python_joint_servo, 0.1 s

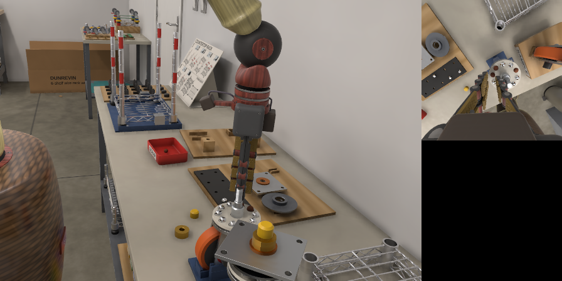R joints 5 13 33 98 0 36 14, 552 -39 174, 0 0 -100, -33 -94 0, 18. Torso joints 247. Base. Camera 338 -684 542, 20 90 -38, 98 -19 7
arm.servo_j([0.079, 0.231, 0.568, 1.708, 0.009, 0.636, 0.248])
arm.gripper.move(0.018)
torso.move(0.247)
base.move(0.000, 0.000, 0.000)

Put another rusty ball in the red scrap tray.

arm.servo_j([0.086, 0.257, 0.572, 1.689, 0.008, 0.625, 0.382])
